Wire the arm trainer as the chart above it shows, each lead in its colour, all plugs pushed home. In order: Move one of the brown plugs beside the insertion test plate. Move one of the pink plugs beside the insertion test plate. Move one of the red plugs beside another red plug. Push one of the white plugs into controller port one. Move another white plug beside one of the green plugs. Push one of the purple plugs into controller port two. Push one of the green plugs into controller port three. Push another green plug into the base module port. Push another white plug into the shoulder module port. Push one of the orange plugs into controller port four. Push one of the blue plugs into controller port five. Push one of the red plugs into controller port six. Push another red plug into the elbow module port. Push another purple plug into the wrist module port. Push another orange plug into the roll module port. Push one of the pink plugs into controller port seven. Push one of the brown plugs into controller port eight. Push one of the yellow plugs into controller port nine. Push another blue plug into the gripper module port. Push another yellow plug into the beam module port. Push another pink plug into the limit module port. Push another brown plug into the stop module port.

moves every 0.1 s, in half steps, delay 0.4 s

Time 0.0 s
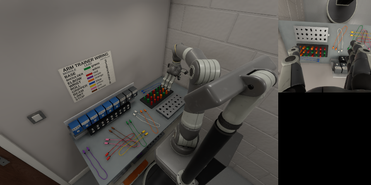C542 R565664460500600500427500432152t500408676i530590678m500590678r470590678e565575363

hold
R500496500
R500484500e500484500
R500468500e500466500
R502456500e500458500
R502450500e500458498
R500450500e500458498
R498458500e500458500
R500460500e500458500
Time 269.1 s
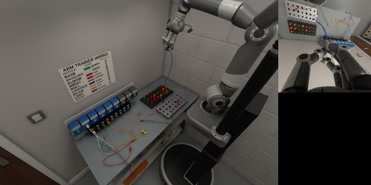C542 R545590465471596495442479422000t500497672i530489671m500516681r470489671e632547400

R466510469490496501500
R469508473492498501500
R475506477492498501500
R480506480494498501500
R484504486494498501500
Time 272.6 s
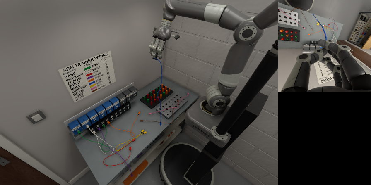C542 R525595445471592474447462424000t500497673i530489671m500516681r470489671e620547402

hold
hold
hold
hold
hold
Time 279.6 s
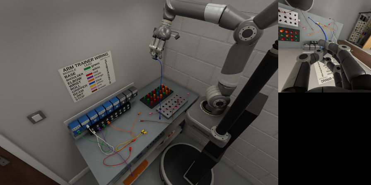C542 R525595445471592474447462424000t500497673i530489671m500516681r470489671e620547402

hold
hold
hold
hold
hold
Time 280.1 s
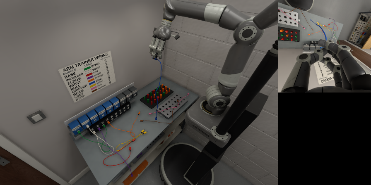C542 R525595445471592474447462424000t500497673i530489671m500516681r470489671e620547402

hold
hold
hold
hold
hold
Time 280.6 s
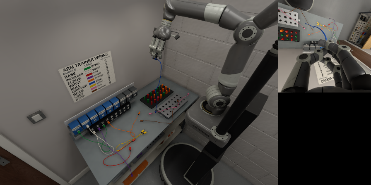C542 R525595445471592474447462424000t500497673i530489671m500516681r470489671e620547402

hold
hold
hold
hold
hold
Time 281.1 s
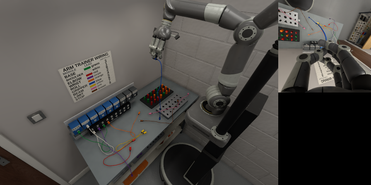C542 R525595445471592474447462424000t500497673i530489671m500516681r470489671e620547402

hold
hold
hold
hold
hold
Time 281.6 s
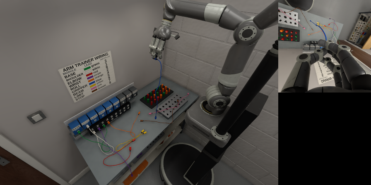C542 R525595445471592474447462424000t500497673i530489671m500516681r470489671e620547402

hold
hold
hold
hold
hold
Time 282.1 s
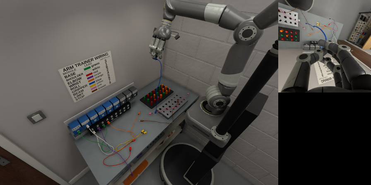C542 R525595445471592474447462424000t500497673i530489671m500516681r470489671e620547402

Rt500519488m500471487
hold
hold
hold
hold
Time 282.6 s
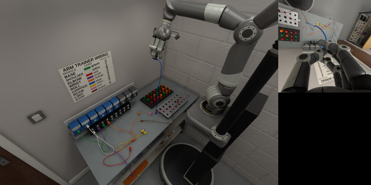C542 R525595445471592474447462424000t500497673i530489671m500516681r470489671e620547402

hold
hold
hold
hold
hold
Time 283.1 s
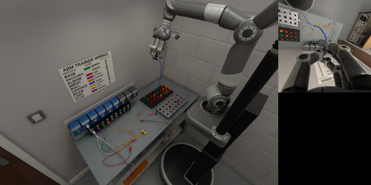C542 R525595445471592474447462424000t500497673i530489671m500516681r470489671e620547402

hold
hold
hold
hold
hold
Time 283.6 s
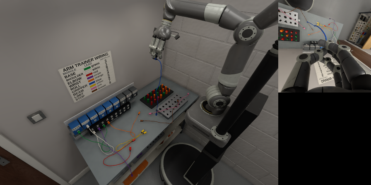C542 R525595445471592474447462424000t500497673i530489671m500516681r470489671e620547402

hold
hold
hold
hold
hold
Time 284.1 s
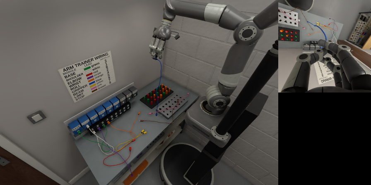C542 R525595445471592474447462424000t500497673i530489671m500516681r470489671e620547402

hold
hold
hold
hold
hold
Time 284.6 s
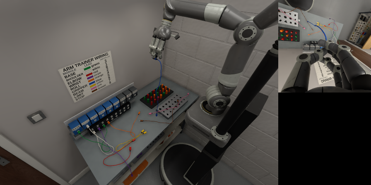C542 R525595445471592474447462424000t500497673i530489671m500516681r470489671e620547402

hold
hold
hold
hold
hold
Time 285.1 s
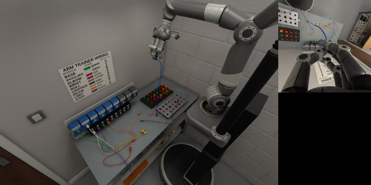C542 R525595445471592474447462424000t500497673i530489671m500516681r470489671e620547402

hold
hold
hold
hold
hold
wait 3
